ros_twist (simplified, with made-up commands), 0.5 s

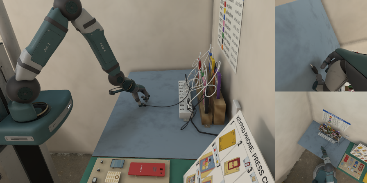R 458 317 14, 39 -15 -91, 36 93 0, 10, tips 17 29 107, 17 65 108, 7 43 74. Base. Camera 611 -655 606, -17 87 -46, 99 13 -11

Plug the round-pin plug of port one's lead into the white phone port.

twist: {linear: {x: 0.001, y: 0.000, z: -0.030}, angular: {x: 0.00, y: 0.01, z: 0.00}}
gripper: {position: 0.010}
thumb: {thumb_x: 0.000, thumb_y: 0.000, thumb_z: -0.002}
index: {index_x: 0.001, index_y: -0.001, index_z: -0.002}
middle: {middle_x: 0.000, middle_y: 0.000, middle_z: 0.000}
cmd_vel: {linear: {x: 0.000, y: 0.000}, angular: {z: 0.000}}
